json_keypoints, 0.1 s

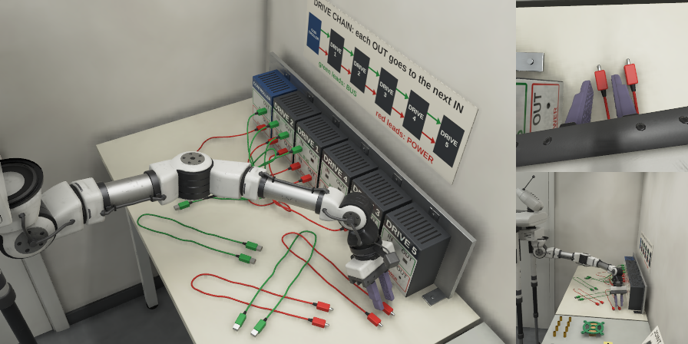R 897 -311 30, 15 -49 -86, -96 -29 1, 27. Base. Camera 337 -820 1053, 32 66 -68, 90 -43 1
{"arm": {"points": [880.0, -252.0, 132.9, 919.7, -303.9, 29.6, 875.1, -317.6, 29.9]}, "base": [0.0, 0.0, 0.000]}

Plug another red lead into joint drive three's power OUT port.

{"arm": {"points": [882.0, -254.6, 124.8, 921.8, -306.2, 21.4, 877.0, -319.7, 21.4]}, "base": [-0.1, 0.0, 0.000]}
